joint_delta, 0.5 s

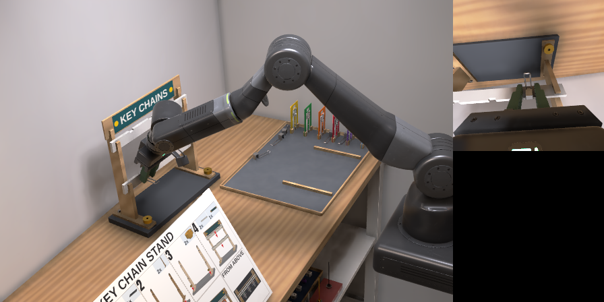R joints -22 59 56 -17 43 -144, 795 183 140, 45 -3 -89, 7 100 0, 24. Torso joints 489. Base. Camera -242 1352 1107, 47 -72 -51, -86 -51 -8

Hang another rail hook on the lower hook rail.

R501478518498505527503
